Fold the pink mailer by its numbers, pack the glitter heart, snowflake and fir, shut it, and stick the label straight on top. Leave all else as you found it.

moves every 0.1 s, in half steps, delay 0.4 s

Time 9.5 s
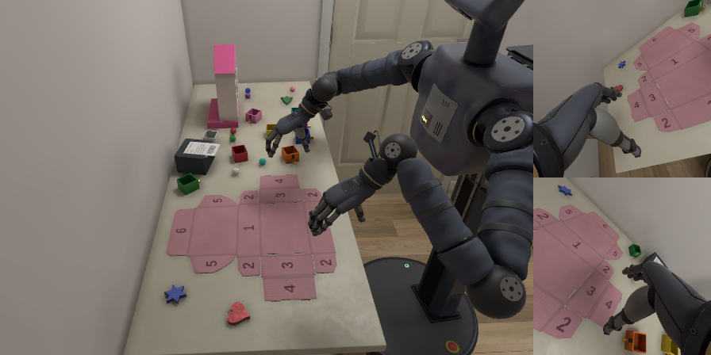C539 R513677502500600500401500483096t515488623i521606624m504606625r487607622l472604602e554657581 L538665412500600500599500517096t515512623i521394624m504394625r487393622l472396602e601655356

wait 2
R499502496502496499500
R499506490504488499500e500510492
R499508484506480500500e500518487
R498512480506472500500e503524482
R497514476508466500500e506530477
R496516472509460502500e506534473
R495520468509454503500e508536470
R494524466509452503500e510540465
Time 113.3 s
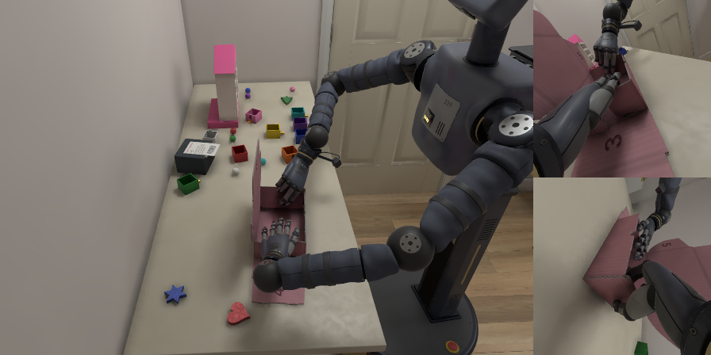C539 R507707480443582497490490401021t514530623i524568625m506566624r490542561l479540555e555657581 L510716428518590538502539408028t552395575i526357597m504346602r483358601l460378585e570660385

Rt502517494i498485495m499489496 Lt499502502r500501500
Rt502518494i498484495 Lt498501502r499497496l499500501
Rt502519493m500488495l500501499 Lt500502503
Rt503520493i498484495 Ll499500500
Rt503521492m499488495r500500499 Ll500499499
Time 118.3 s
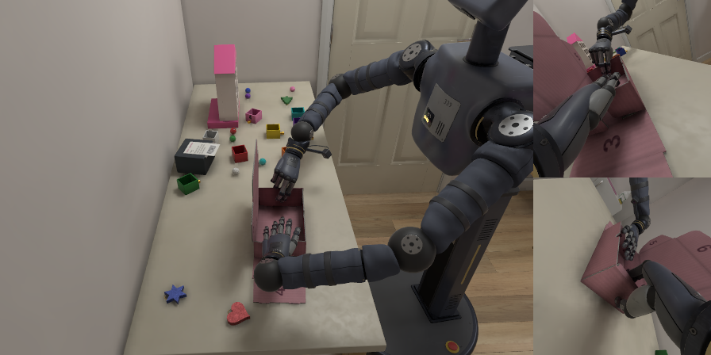C539 R506707482459588475494470405008t513537623i523559624m507561624r490544556l478542550e563663585 L511716429520590538502538408028t551395574i526357597m504346602r483358601l460377586e571660384

R488530502e546564446 Ll499497496
Re546562438 Ll499497495
Re546558430 Ll499497495
Rm499495498e543554422 Ll499498495
Re542548416 Lr500501500l499498495
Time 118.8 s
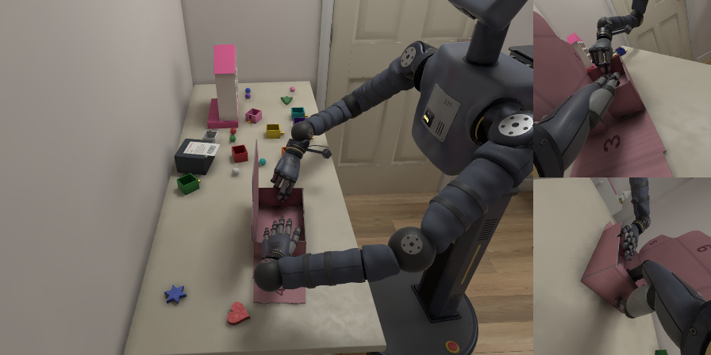C539 R506707482459588475494470405008t513537623i523559624m507561624r490544556l478542550e575679577 L511716429520591538502538407028t551395574i526357597m504346602r483358601l461380589e571660384

Re539540409 Lr500497496
Re535530410 Ll500498496
Lt500501501l501500500
Re505506475 Ll500500501
Ll500501502
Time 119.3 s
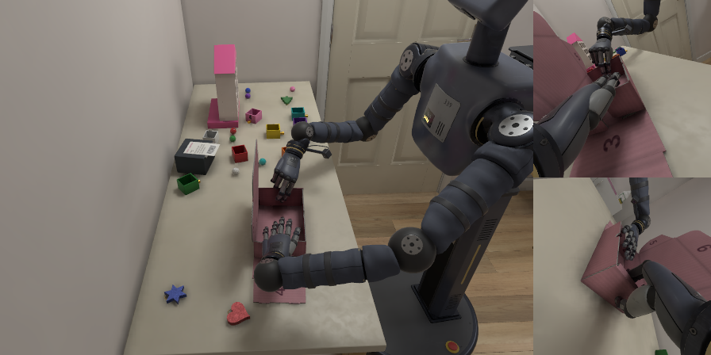C539 R506707482459588475494470405007t514537623i523558624m506561624r489544556l478542550e586694559 L511716428520590538502538407028t551395574i526357597m504346602r483359602l460377584e571660384

Ll500501502
Ll500501502
R488532502499500490500t503511496i499496499m500497498 Ll500501502
R486536502499498482500t503509497i499497499m500498499e482494510 Ll500501502
R486540502501496477500t503507498i499498500e471490515 Ll500501502
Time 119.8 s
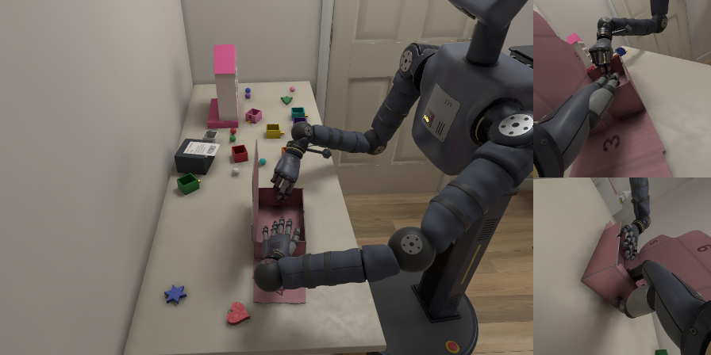C539 R506707482459588475494471405007t513537622i523558624m506561624r490544557l478542550e591698546 L511716428520590538503538408028t550395574i526357597m504346602r483358601l460376582e571660384

R484544503503498476500t503506499i500499500m500499500e471488515 Ll500500501
R484546503504498480500t503505499m500501500e478490511 Ll500501501
R486550502503500482500e485496507
R486552502503500482500t502506499i500498500m500498500e491498498 Ll500501501
R488554502503500482500m500498500 Ll500501501
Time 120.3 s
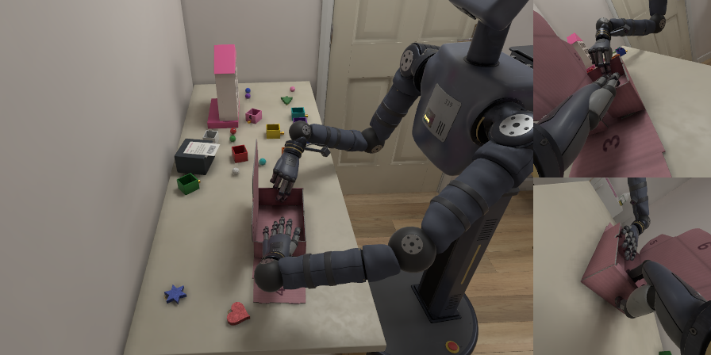C539 R506707482464590474494470405007t513537623i523557624m506560623r489544557l478542550e588697548 L511716428520590538503538408028t550395574i526357597m504346602r483358601l460377584e571660384

R488556502503500482500
hold
Rt503506498i500499499 Ll500501501
Ll500499500
Lr500501500
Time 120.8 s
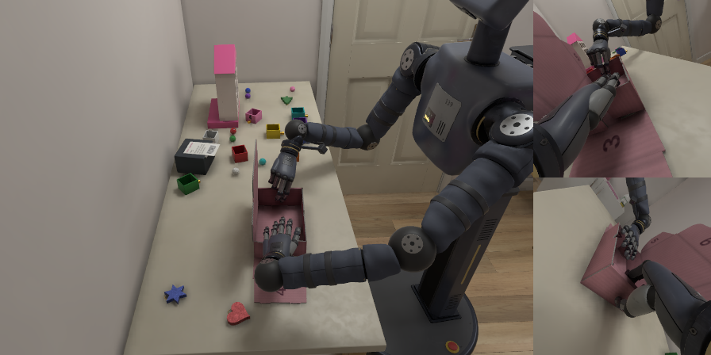C539 R505707483469591474494471405007t513537623i523558625m506560624r490544557l478542550e584695550 L511716428521590538503538407028t550395574i526357597m504346602r483358601l460378585e571660384

R492558502t503504499 Lr499497496
R494560502m500500501l501500501
R494564502i499500500r500498500
R496566501t503503499
R496568501m500500499r500498500l500499501 Lt501500500r500497496
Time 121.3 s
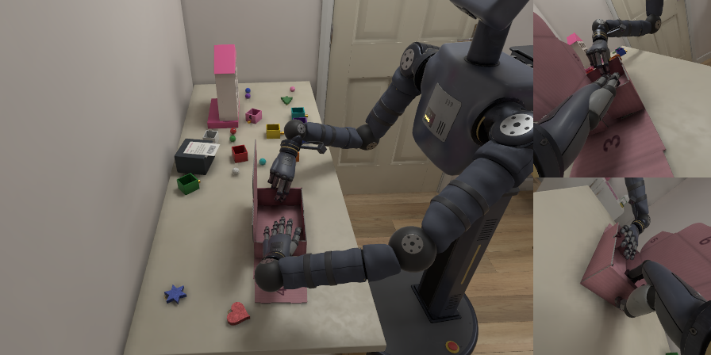C539 R505707483469591474494470405007t513537623i523558624m506560624r490544557l478542550e584695550 L511716428520590538503538408028t550395574i526357597m504346602r483359602l460377585e571660384

Ri500499500m500499499 Ll500500499
Rr500499500
Rt502503500l501500501
Ll499499498
Rt502510497i500495498m500496498r500498501l501500501 Ll499499498
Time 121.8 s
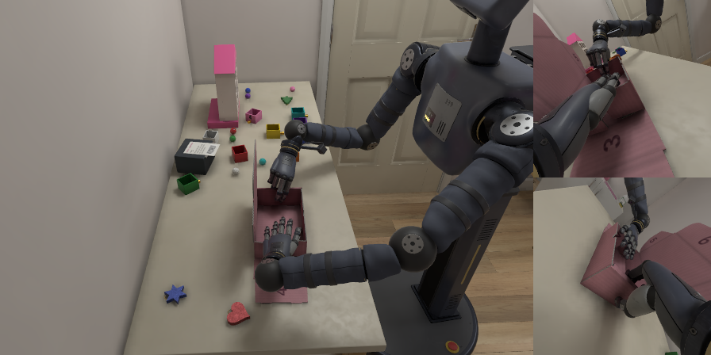C539 R505707483469591473494470405008t513536623i523558624m506561625r490544558l478541552e584695550 L511716428520590538503538407028t550395574i526357597m504346602r482358601l460377585e571660384

R496564499t504524490i499488496m499489495l500500501 Ll499499497
R496562499t507536480i497482492m499482491r500499500 Lt500501501l499499496
Rt507536479i496482492m499482491r500500498l500501499 Ll499498495
R495560497t507537478i496481491m498482490l500501498 Ll500498495
R495560497512498484500m497482491 Lt502501501l500498496
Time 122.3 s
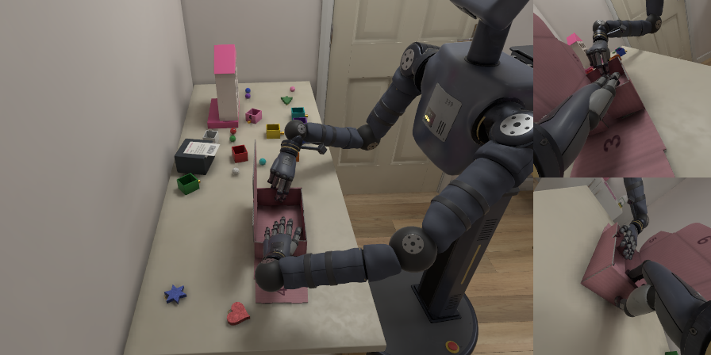C539 R505707483469591472493469405006t514538623i523558624m506561624r490543559l479541553e585695550 L512716429520590538503538407027t550395574i526357597m504346602r483358601l460379588e571660384

R495558497516498485500i501480491
R494560500517500487500
R494560500517500487500
R496560501519500486500i492483492r499499498 Ll500500501
R496560501519500486500 Lt500501502
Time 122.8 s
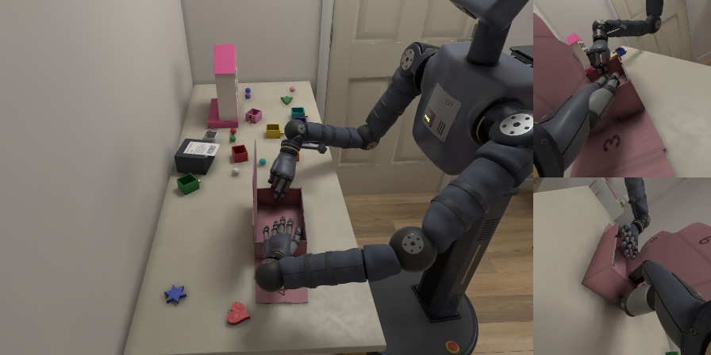C539 R505707483470592474494471404004t512540623i517557624m501560624r491544558l478542552e584695550 L512716429520590538503538408028t550395574i526357597m504346602r483358601l460376581e571660384

R496560501517498487500 Ll500501502
R497560503515498487500i501481491
R497560503513500488500 Lt500500501l501501502
Ll501501502
Ll501501502
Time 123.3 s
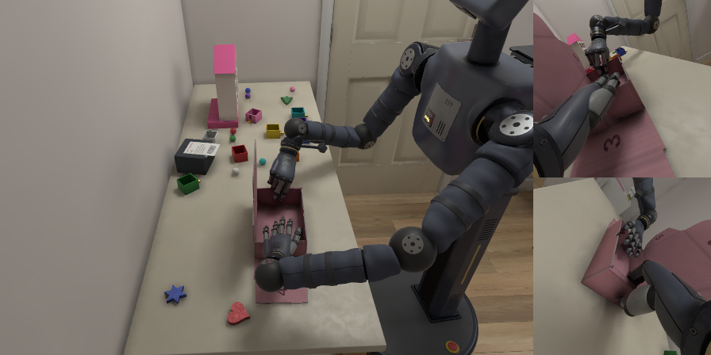C539 R505707483470594483493480402004t514539623i518557624m501559624r491544555l478542551e581694550 L511716428520590538503538408028t551395574i526357597m504346602r483358601l460376581e571660384

Lt498500501l500501502
R495558506505500488500t506533482i503483493m505486492r499500501l500500499 Lt499500501l500501502
R495552506501500489500t505526488i504487495m505489495 Ll500501503
R497544505497500489500t504521491i503490496m503491496 Lt500501501
R497536505494500487500t503518493i501492497m499493497 Lt500501501l499501502
R497528503492500488500t503516494i500493497m499494497 L499522498l499500500
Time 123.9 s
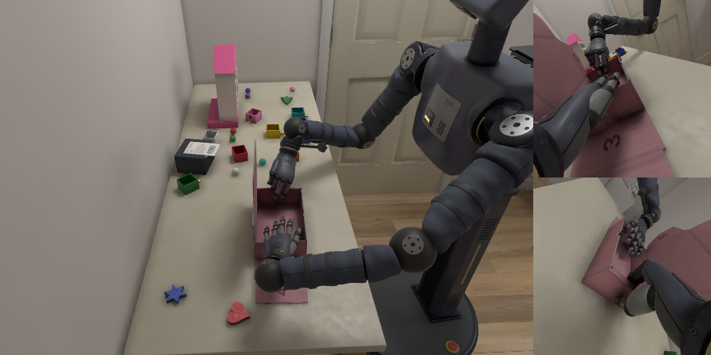C539 R505707483471595486493483402003t514539623i517556624m501559624r491544554l478542551e580694550 L512716428520590538503538408028t551395574i526357597m504346602r483358601l461377584e571660384

R497524503488500489500t503514495i500494498m500495498 L501504498t499500501l499501500
R497520503488500489500t503513495 L502486499t497500501
R497516503491500492500i499495498m500496498 L500464500t498500500l499499498
R497516503494500494500t503513496i499496499 L499446502t503500500l500499499
R496516501t503512496 L498436501
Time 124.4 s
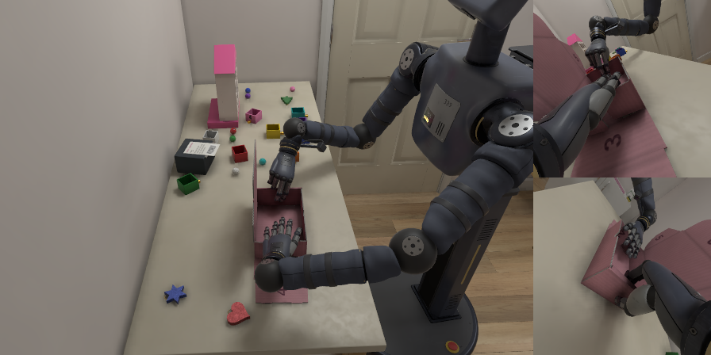C539 R505707483471594480494477403005t514538623i523556624m506559624r490544556l478542550e581694550 L511716428520590538502538408028t553395574i526357597m504346602r483358601l460378586e571660383

L498430499t504501499e502470472
L498430499
Rm500497499 L498442501
L498470501t501500500
Rt503512496
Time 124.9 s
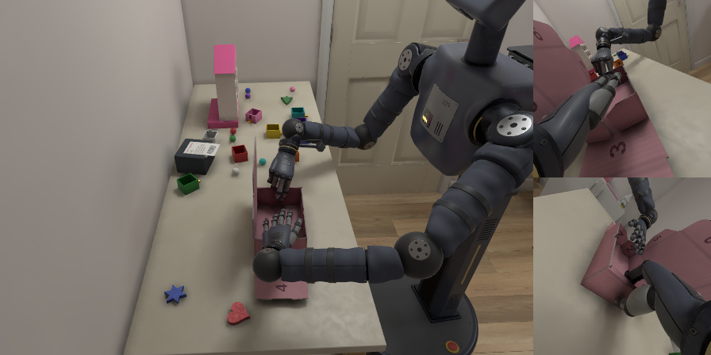C539 R505707483473593473493471405005t513537624i523556625m506559624r490544556l478542550e583695551 L512705428523590537504537407029t554396575i526357597m504346602r483358601l460377585e573657378

hold
hold
hold
hold
hold
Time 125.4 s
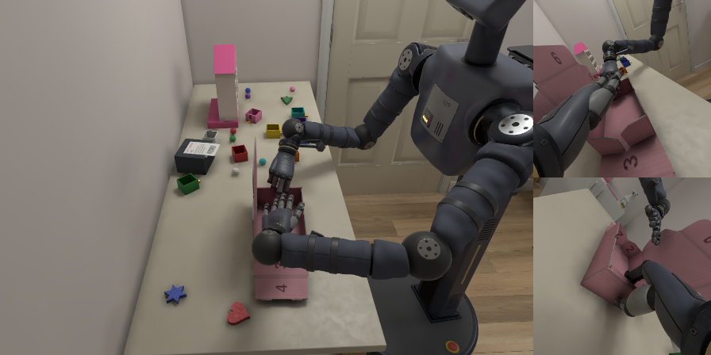C539 R505707483473593473493471405005t513537624i523556625m506559624r490544556l478542550e583695551 L512693428524590537504537407029t556396574i526357597m504346602r483358601l460378585e574652374

hold
Rt503510497i500497499m500498499 L496502528500490500500
R496514499t502509497i500498499 L495498554500480500500
Rt502508497m500499499 L494496564500476500500
R496512501t502508498i499499499 L494496564502476499500e514506490
Rt502507498 L494494564502476499500
Rm500499500l501500501 L492494557500478500500
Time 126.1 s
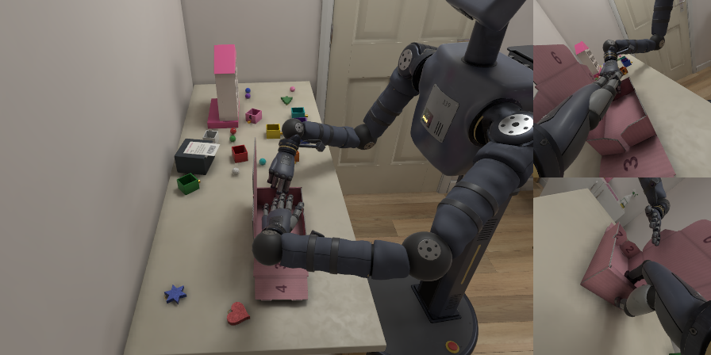C539 R505707483473593474493471405006t513536624i523556625m506559624r490544556l478542550e583695551 L512693430523590538507537407029t556396574i527357597m504346602r483358601l460378585e574653374

Rr500499500 L488498537500488500500
Ri500498500 L482502516
Rt502506498 L476504503
Rr500499500 L475502501
L484502503
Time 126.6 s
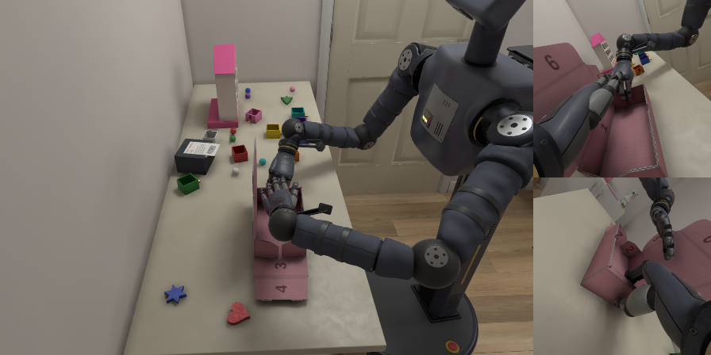C539 R505707483474593474493471405007t513536624i523557625m506559624r490544556l478542550e583695551 L511691447514590542527537411029t556396574i527357597m504346602r483358601l460378585e578655371

Rl500500501
L498502501
Rt502506499
hold
hold
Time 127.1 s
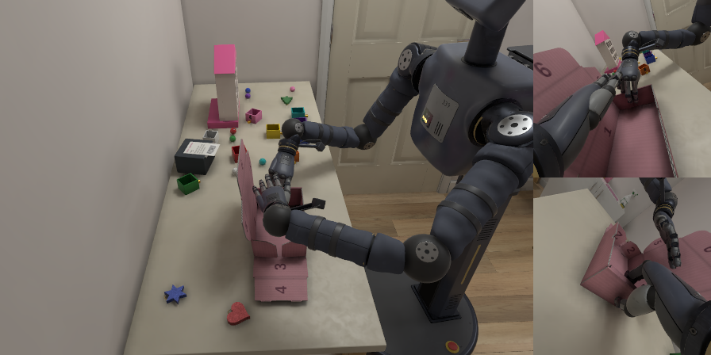C539 R505707483474593473493471405007t513536624i523557625m506559625r489543557l478541551e583695551 L506691450514590542528538412029t556396574i527357597m504346602r483358601l460378586e574655375

hold
L498500499
hold
hold
hold
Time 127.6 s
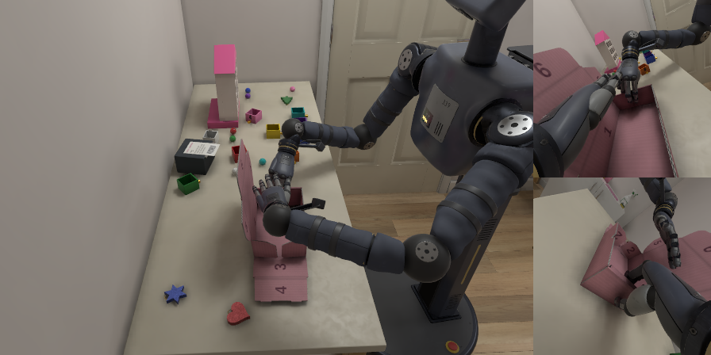C539 R505707483474593473493471405007t513536624i523557625m506560625r489543557l478541552e583695551 L506691450514590542528538412029t556396574i527357597m504346602r483358601l460378586e574655375

R498518501t502508498i500497499m500497499
R498522501l501500499
R498528501503500495500t502510497i500496499m500496499r500500499
R496532501505500494500t503510497i499496499l500500499
R496536501505500494500
R496540501505502494500r500500498 L494504502
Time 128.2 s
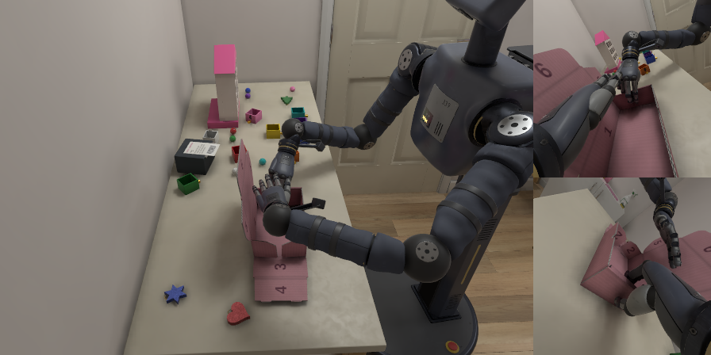C539 R505707483474593473493471405006t513536624i523557625m506559625r489543557l478541552e583695551 L506691449514590542528538412029t556396574i527357597m504346602r483358601l460378586e574655375

R496544501
R497548503503500491500
R497550503
R497554503
R497554503503500491500
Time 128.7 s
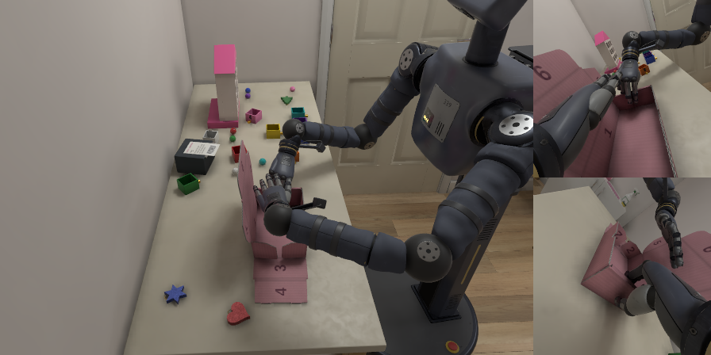C539 R505707483472593475493472404005t513537624i523556625m507559625r489544557l478541551e583695551 L507690450513590542528538412029t556396574i527357597m504346602r483358601l460378586e574655375

R497554503
hold
hold
R499542502 L509506474496490499500
R499532502503500491500t502507498i500497499m499498499r500499499 L524506449492480500500
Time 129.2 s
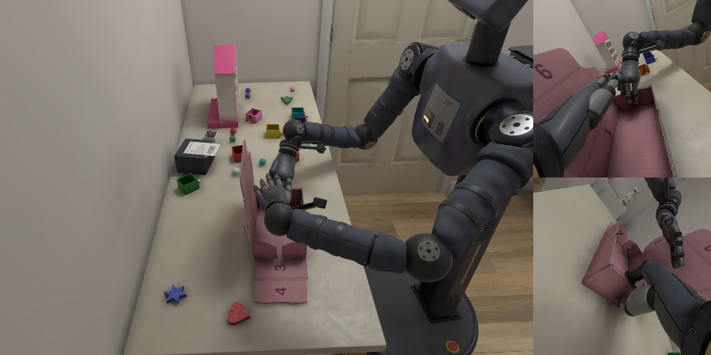C539 R505708483471593475494472404005t513537624i523556625m507559625r490545557l478541551e583695551 L507690450513590542528538412029t556396574i527357597m504346602r483358601l460378586e574655375

R496528501504498501500t501502500i500499500m500499500r500499500 L527508437488472502500
R496524501503496511500t500499500i500501500m500501500r500501500e515504500 L521506444486468502500
R496514501507496510500t500498500i499502500m500502500r500501500 L515506452484468501500
R498500499513498502500t499500500i500499500m500499500 L511506455484468501500e545464455
R497490497519500494500t500499500i500500499m500500499r500499500 L509504455484466503500
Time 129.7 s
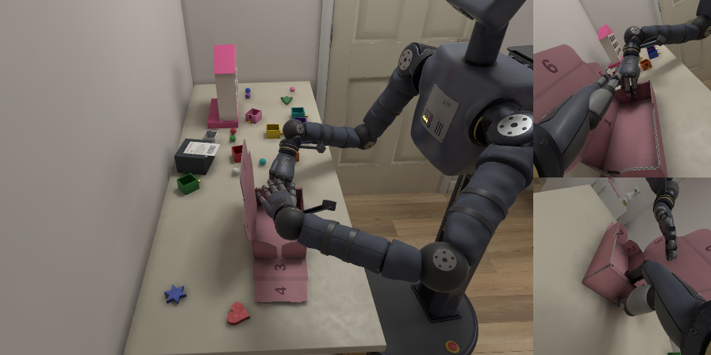C539 R505708483471593476494473404005t513537624i524557625m506559625r490544557l478541551e583695551 L510691443509591539536534413029t556396574i527357597m504346602r483358601l460378586e580654369

R496480495521498487500t500496500i500502499m500503499 L509504453484466503500
R496460493521498481500t501489500i500511500m500510500r500498503l501499504 L510504457486468502500
R494446495522498475500t501496500i500505500m500503500r500499503l500499503 L508504458486468502500
R495432497517498472500t501490500i500510500m500507500r500497504l501498506 L504506459484468503500
R494428495511500474500m500505500r500499503 L502506458484468503500
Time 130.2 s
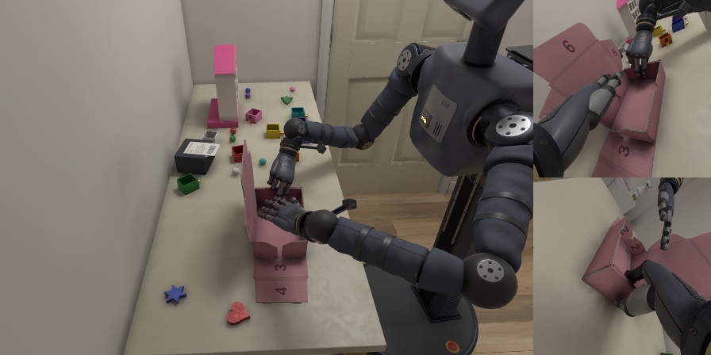C539 R504707483468594486497484401009t513535624i524558625m507561625r490545557l478541551e581695551 L514693429496596526561523424029t556396574i527357597m504346602r483358601l460378586e594646355

R497446476505512482500l501499504e455468474 L500504458484466503500
R499474456502524491500r500500502e477482480 L500506458484466503500
R501498449499530496500r500500502l500500502e497498482 L498506459484466503500
R501516454499534498500e505506488 L495508457484466503500
R501532456499534498500r500499501e506506500 L491508457484468503500
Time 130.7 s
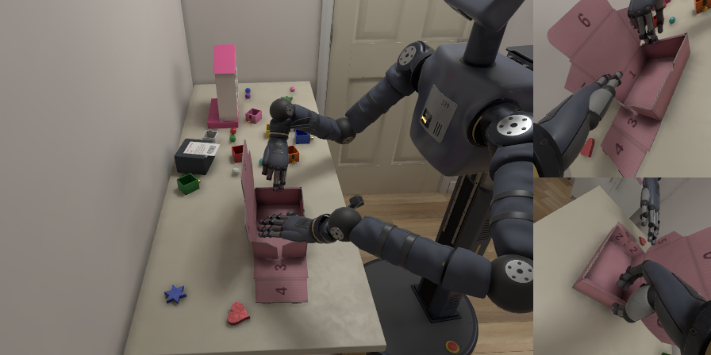C539 R504691482490599500495500400034t514523624i524572625m507571625r490542562l479539557e563685545 L514694417488599510581516443029t556396574i527357597m504346602r483358601l460378586e602641350

R500544458498534499500r500499501e506504506 L489508457482468503500
R500560460498532499500e516514497 L489508457482466503500
R502572464499528498500r500499501e519516494 L487508458484466503500
R501570475500518500500e514510504 L484510455484468503500
R498560486498508501500e512508507 L479512452484468503500
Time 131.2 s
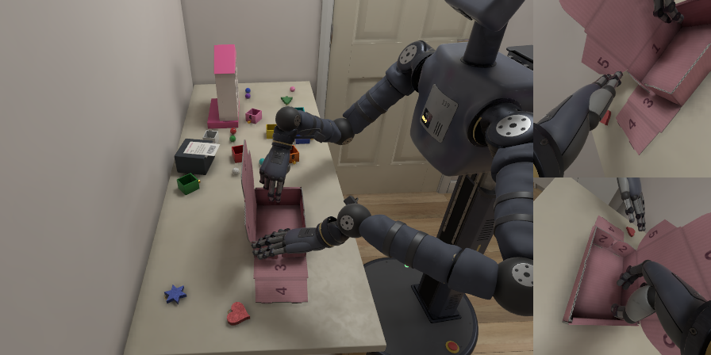C539 R504694469494600503466500406036t514521624i524572625m507572625r490541565l478539559e560683541 L513695404485599492594512468029t556396574i527357597m504346602r483358601l460378586e604642349

R501544496 L475518453486472502500
R502528499500500500500 L472522456490478501500
R500520500 L481516472494488500500
R501530502t501500500
R501540502
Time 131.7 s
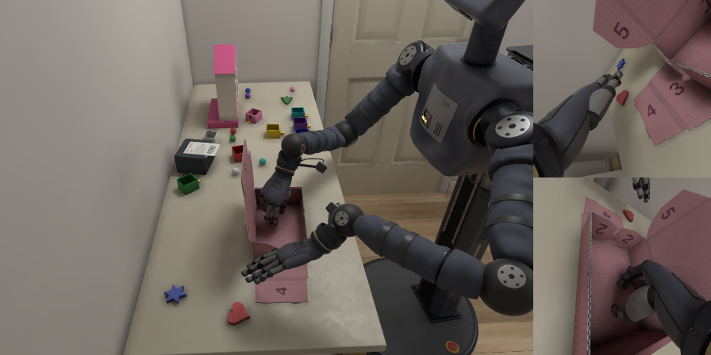C539 R504711463496600503450500413036t514521624i524572625m507572625r490540566l478539560e563686542 L508698392488596474599512497029t556396574i527357597m504346602r483358601l460378586e601645351

R501548504t501503500i500500501m500499500
Rt502508499i500499500m499497499r500500498l501501498
R502550506t502511499i500498500m499496499r500500497
Rr500500497l501500497
Rr500500497l500500497
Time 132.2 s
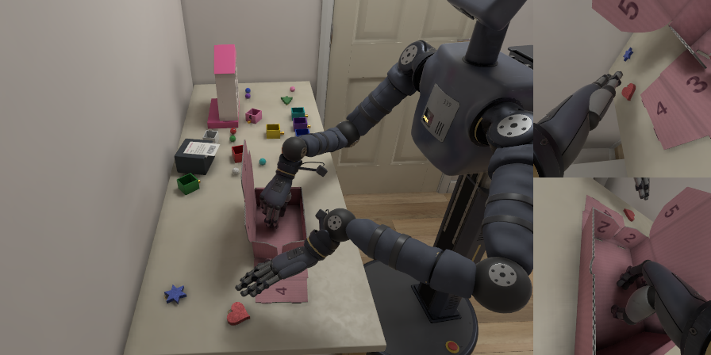C539 R503712462494600502450499413037t514519624i523571625m507572625r490540566l478539560e564686541 L506700387489594469599512504029t556396574i527357597m504346602r483358601l460378586e598647353

Rr500500497
Rr500500497l500500498
Rr500500497l501501498
hold
Rr500501497l500501498 L491506497
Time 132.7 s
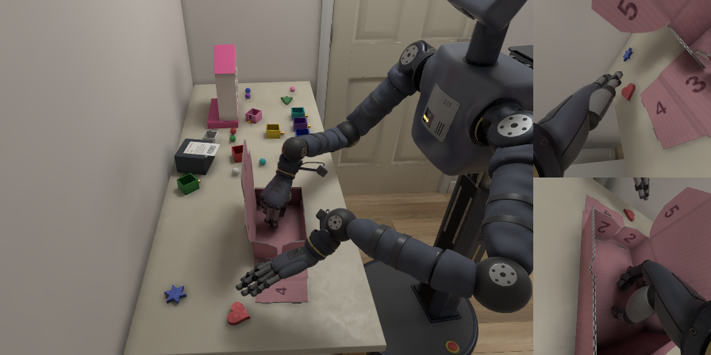C539 R504712462494600502450499413035t513519623i523570624m506568624r490540562l479540556e564686541 L506700387489594469599512504029t556396574i527357597m504346602r483358601l460378586e598648353

L488506495
hold
Rr500501499l500501499
hold
hold
Rr499501499
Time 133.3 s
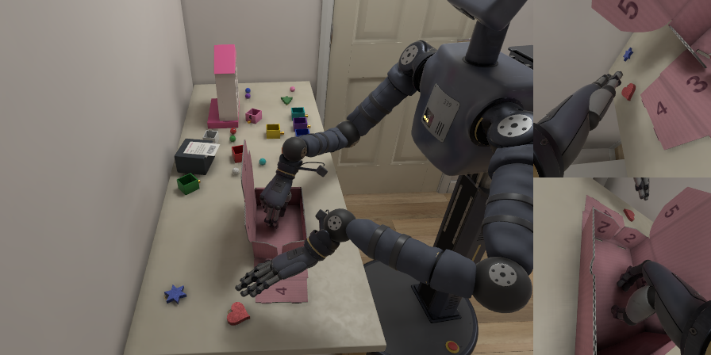C539 R504712462494600502450499413035t513519623i523570624m506568624r490541557l479541552e564686541 L506700387489594469599512504029t556396574i527357597m504346602r483358601l460378586e598648354

Lt512510506i500505506m500503503r500500499
Lt523536522i499514514m501515512r501527516l501510509
L493506498t511565539i498529522m502527518r504576512l507544519
Lt474585543i498529520m502538518r507595474l516575498
Lt445580527r506565446l516567466
Lt452550509i499510505m500518504l505535459
Lt474526498l506507475
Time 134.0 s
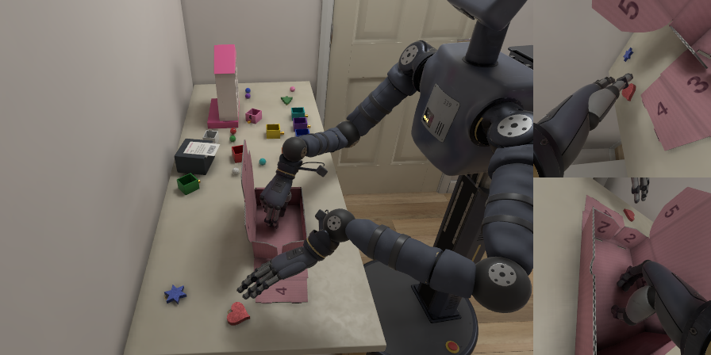C539 R504712462494600502450499413035t513519623i523570624m506568624r490542556l478542551e564686541 L505700387489594469599513504041t574418589i526367608m505357611r483377615l461385592e598648354

Lt490510497r500500496l504500492
Lt492504499l502500497
Lt494492501i500505501m500505500
L494510500t497483501i500512501m500512500
L494516500i500514501m500512500
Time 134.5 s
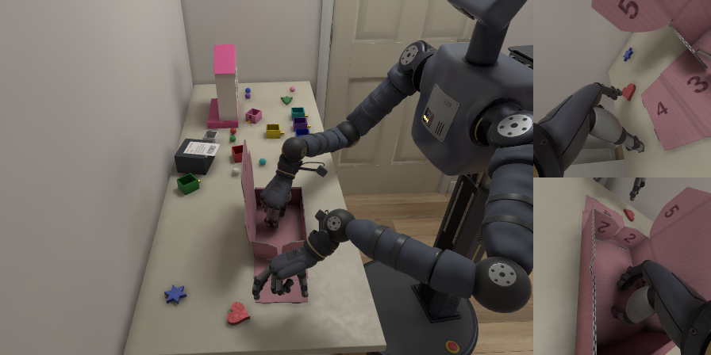C539 R504712462494600502450499413035t513519623i523570624m506568624r490542556l478542551e564686541 L505700387489594469599512504096t522510624i524393624m506393625r490460567l477461562e598648354

L494520500t500489500i500512500m500512500
L494520500t500493500i500512500m500512500
L494520500t500492500i500510500m500512500
L496518499t500490500i500501500m500502500r500500499l500500499
L496518499t501476497i499507500m500507499r500500498l500500498
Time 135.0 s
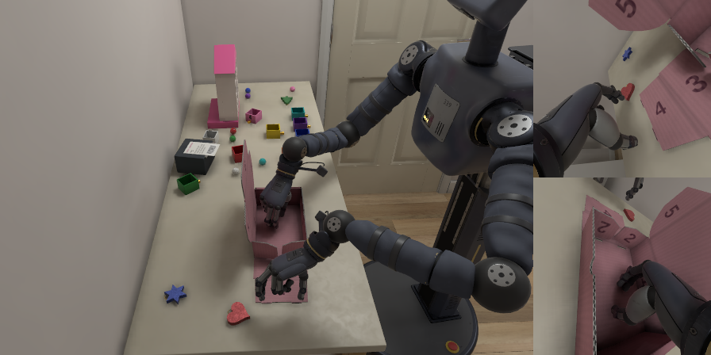C539 R504712462494600502450499413035t513519623i523570624m506568624r490542556l478542551e564686541 L506702387489594469599512504074t515496624i524408626m506406625r490460566l479461560e598648354

L494518500t500496500i500504500m500504500r500499500l500500499e496498501
L494520500t501484497i499513499m500513498r500499498l500499498
L494518500t499512501i501498500m500499501r500500501l500500501
L494520502
L492518500i501494500
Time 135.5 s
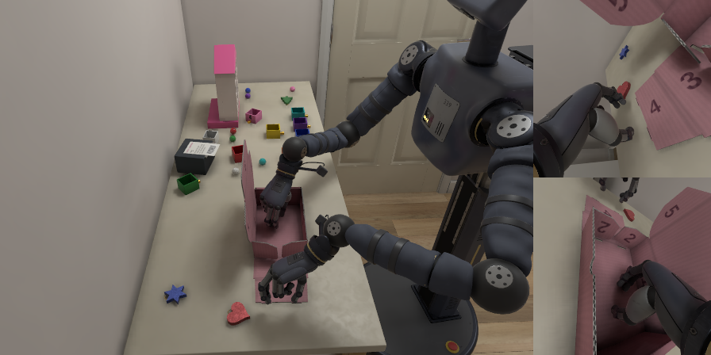C539 R504712462494600502450499413035t513519623i523570624m506568624r490542556l478542551e564686541 L506705387489594469599512504041t516476623i523420626m506419625r490460565l478461559e598650354

L494516500
L494514500
L494514500
L494514500
L494514500
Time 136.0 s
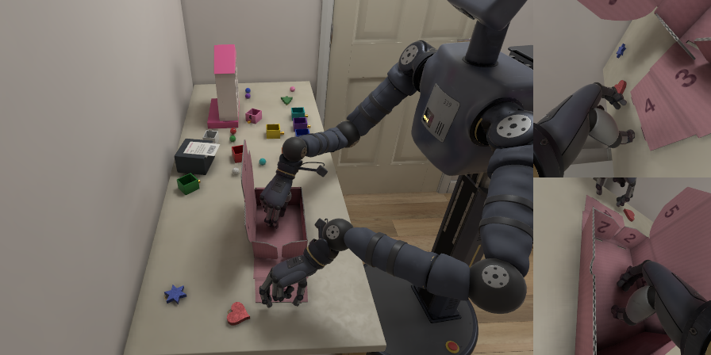C539 R504712462494600502450499413035t513519623i523570624m506568624r490542556l478542551e564686541 L506709388489594469599512504051t515486624i524420625m506420626r490460566l478461559e598650355

L494514500
L493516504
L492516509
L493512512504500499500
L494506514510500499500t504500500
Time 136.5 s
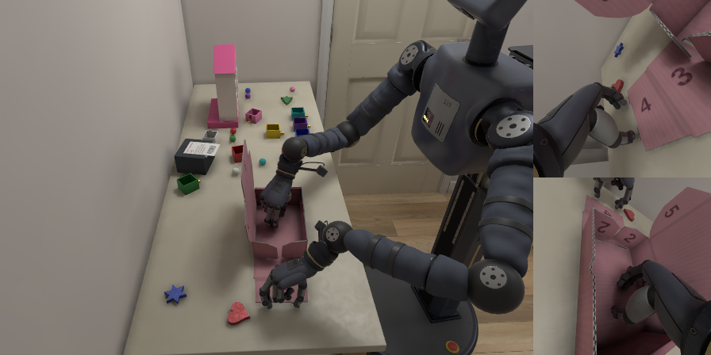C539 R504712462494600502450499413035t513519623i523570624m506568624r490542556l478542551e564686541 L506711388489594469599512504052t515487624i524420625m506419626r490460566l478461559e598652355

L494500508523502501500
L493492498534504502500t505500500
L495486497539504503500t507500501
L494484500538504501500
L495480504540504500500t508500501
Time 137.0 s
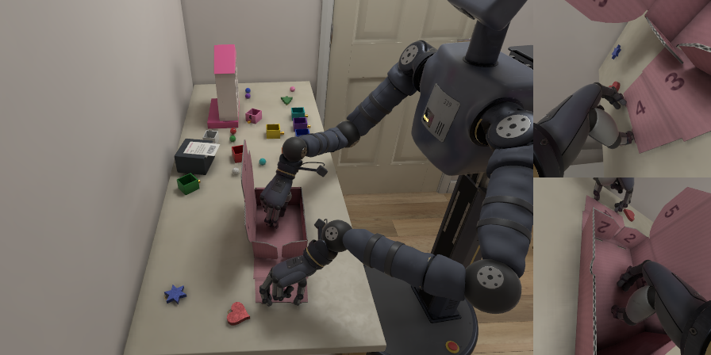C539 R504712462494600502450499413035t513519623i523570624m506568624r490542556l478542551e564686541 L506712391490596473599512504052t511487624i524420625m506419626r490460566l478461559e597653356

L492472509540504502500t509500500
L492468515540504502500t511500500
L492468523540504500500t513500500
L492474536536504502500t514500501e505486494
L492488544534502502500t515500501
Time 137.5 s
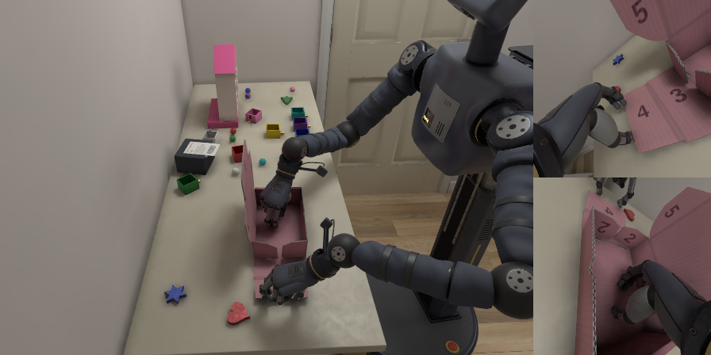C539 R504712462495600502450499413035t513519623i523570624m506568624r490542556l478542551e564686541 L506706391487599507599512504051t510486624i524420625m506419626r490460566l478461559e604648351

L493510540534498502500t517500501
L495536531533492505500t517499501
L496560516526482509500t513499500
L498572501521474513500
L498546494518470519500t498500500
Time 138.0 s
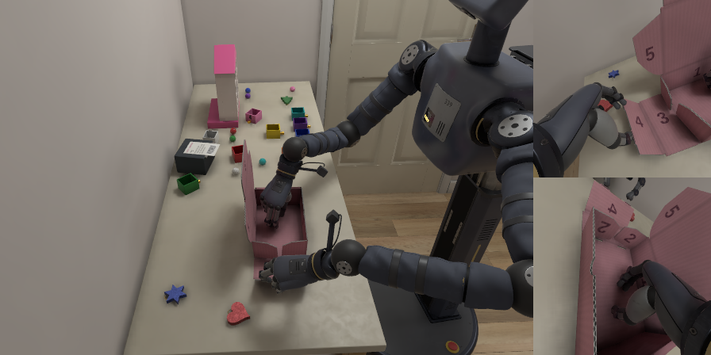C539 R504712462494600502450499413035t513519623i522570624m506568624r490542556l478542551e564686541 L506696398486591538599514505052t511487624i524420625m506419626r490460566l478461559e608643348

L504538499516472518500t496501500
L502536501511472515500t497502501
L499534504505476511500t496502501
L498520509505482509500t497503500
L496504514505488509500t498504500
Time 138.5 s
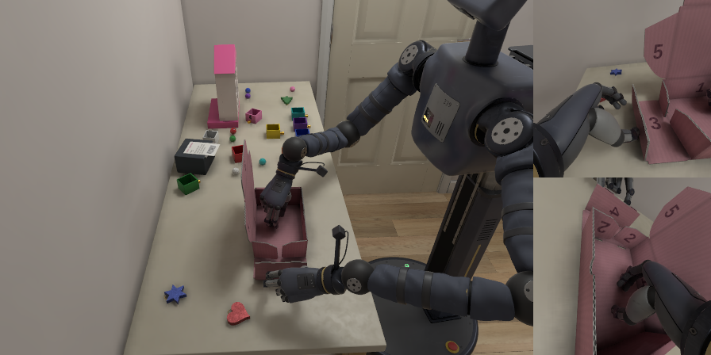C539 R504712462494600502450499413035t513520623i523571624m506568624r490542556l478542551e564686541 L507706401468579553594521526050t524485624i524420625m506419626r490460566l478461559e614653350

L493494519
L493492525499496504500t503505500
L493492531494498502500t506507501
L491492538491500498500t509509501i500499500m500499499
L489486545484502496500t513511501
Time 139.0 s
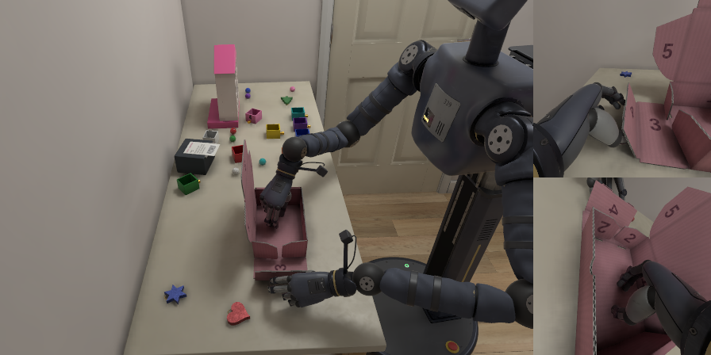C539 R504712462494600502450499413035t513519623i523570624m506568624r490542556l478542551e564686541 L508709402452572551586528542049t512484624i524420625m506419626r490460566l478461559e625671360

L488482552480502496500t518515502i500497500m500497500
L490478555479502498500t520517502
R500548508 L489476562479504500500t523519502i500497500m500498500
L493476546476502503500t515514499i500497500m500497500e477514515
L496476535475504508500t508510498i500495500m500495500
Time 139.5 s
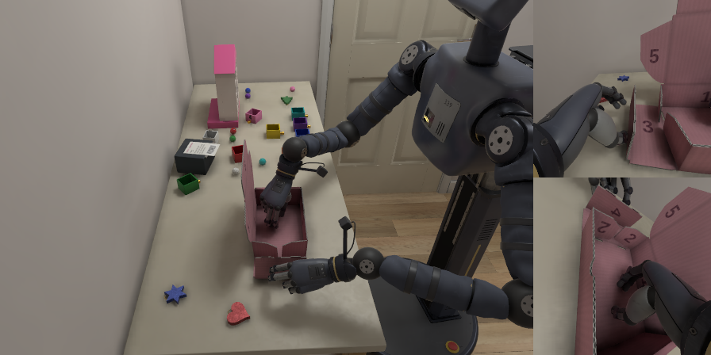C539 R503712462494600503450499413035t513518624i522569624m506568624r490542556l478542551e564686541 L508705407452577542586533538047t502481622i524419625m506418625r490460566l478461559e625675363

L498480534474506510500
L495482533474508510500t494498500
R500550506 L494490523483506507500t494495501
R501550504 L494500506t492493501
Lt493495501
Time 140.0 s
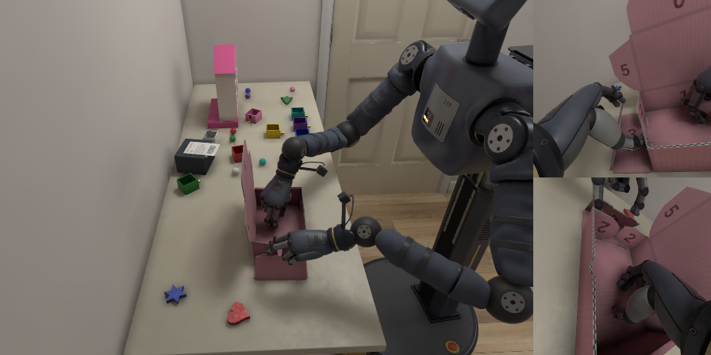C539 R504712462495600502450499413034t514520623i523571625m506568624r490542556l478542551e564686541 L508698419449582526586544526075t527503623i524413625m506413625r490460566l478461559e619678367

R499550504 Lt495496500
hold
Lt499499500
hold
L493508498
